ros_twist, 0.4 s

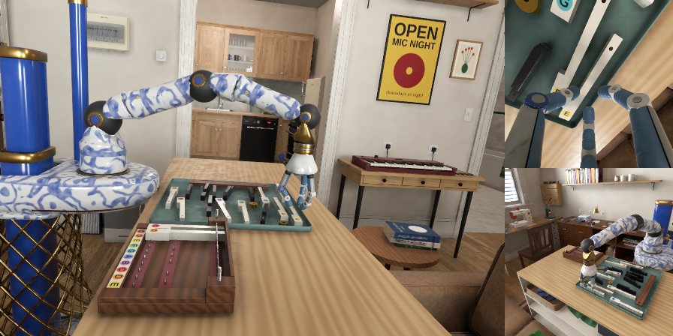R 661 -198 910, 0 -1 -100, 100 -4 0, 30, tips 0 -23 147, 20 12 147, -20 11 147. Base. Camera 383 -1099 1209, 14 97 -22, 99 -13 8

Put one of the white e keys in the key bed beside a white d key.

twist: {linear: {x: 0.000, y: 0.000, z: -0.054}, angular: {x: 0.00, y: 0.00, z: 0.00}}
gripper: {position: 0.031}
thumb: {thumb_x: 0.000, thumb_y: 0.000, thumb_z: 0.000}
index: {index_x: 0.000, index_y: 0.000, index_z: 0.000}
middle: {middle_x: 0.000, middle_y: 0.000, middle_z: 0.000}
cmd_vel: {linear: {x: 0.000, y: 0.000}, angular: {z: 0.000}}
